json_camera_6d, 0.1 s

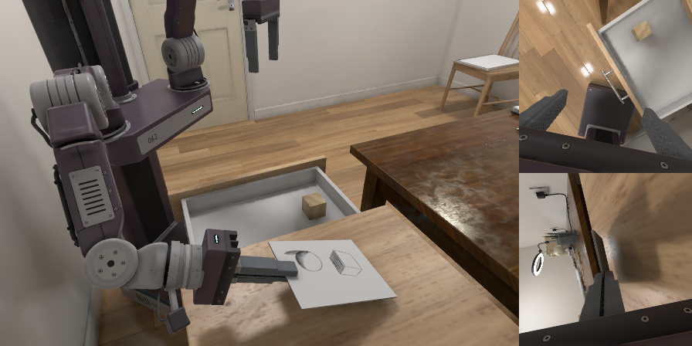R 46 160 500, 94 14 30, -27 85 44, 2. L 12 -291 799, 5 82 56, -44 53 -73, 110. Camera 594, -5 -83 -56
{"right": {"position": [0.046, 0.160, 0.500], "rotation": [0.192, 0.499, -0.845, -0.270, 0.855, 0.443], "gripper": 0.002}, "left": {"position": [0.012, -0.291, 0.799], "rotation": [0.897, 0.208, -0.389, -0.438, 0.526, -0.729], "gripper": 0.110}}

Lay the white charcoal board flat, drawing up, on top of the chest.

{"right": {"position": [0.046, 0.162, 0.501], "rotation": [0.193, 0.499, -0.845, -0.269, 0.855, 0.444], "gripper": 0.000}, "left": {"position": [0.012, -0.292, 0.799], "rotation": [0.897, 0.208, -0.389, -0.438, 0.525, -0.729], "gripper": 0.110}}
